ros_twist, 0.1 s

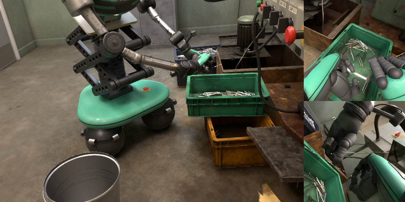R 415 318 411, 23 74 -64, -40 67 63, 0, tips 18 39 106, 19 51 108, 6 45 64, -10 42 58, -22 41 52. L 360 307 378, 59 -30 -75, -7 -94 33, 6, tips 18 -32 106, 18 -63 108, 7 -44 73, -10 -41 62, -21 -39 57. Camera 1310 -720 952, -72 52 -46, 62 77 -10

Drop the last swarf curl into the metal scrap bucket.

right_twist: {linear: {x: 0.000, y: 0.000, z: 0.000}, angular: {x: 0.00, y: 0.00, z: 0.00}}
right_gripper: {position: 0.000}
right_thumb: {thumb_x: 0.000, thumb_y: 0.000, thumb_z: 0.000}
right_index: {index_x: 0.000, index_y: 0.000, index_z: 0.000}
right_middle: {middle_x: 0.000, middle_y: 0.000, middle_z: 0.000}
right_ring: {ring_x: 0.000, ring_y: 0.000, ring_z: 0.000}
right_little: {little_x: 0.000, little_y: 0.000, little_z: 0.000}
left_twist: {linear: {x: 0.000, y: 0.000, z: 0.000}, angular: {x: 0.00, y: 0.00, z: 0.00}}
left_gripper: {position: 0.006}
left_thumb: {thumb_x: 0.000, thumb_y: 0.000, thumb_z: 0.000}
left_index: {index_x: 0.000, index_y: 0.000, index_z: 0.000}
left_middle: {middle_x: 0.000, middle_y: 0.000, middle_z: 0.000}
left_ring: {ring_x: 0.000, ring_y: 0.001, ring_z: 0.009}
left_little: {little_x: 0.000, little_y: 0.000, little_z: 0.000}
